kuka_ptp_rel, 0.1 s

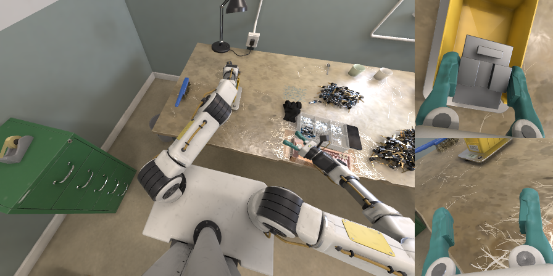R joints 107 76 62 118 20 42 55, 412 -301 131, 66 73 -19, 74 -67 -1, 72. L joints -31 67 -40 52 -139 -40 -3, 704 50 125, 53 0 -85, 0 -100 0, 50. Torso joints 592. Camera 7 14 715, 46 12 -88, 24 -97 0

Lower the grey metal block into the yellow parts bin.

L: PTP_REL {A1 0.37, A2 0.99, A3 0.12, A4 -0.89, A5 0.18, A6 0.19, A7 0.16}
L: GRIP(40.3)
